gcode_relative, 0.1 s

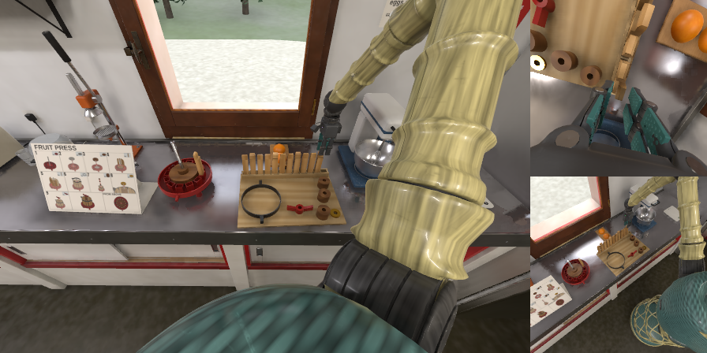R 516 -746 177, 0 -1 -100, 79 -61 0, 28. Base. Head -40 45. Camera 112 -52 753, 54 -45 -71, -64 -77 0

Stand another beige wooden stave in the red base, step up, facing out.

G91 G1 X0.3 Y-1.0 Z-7.8
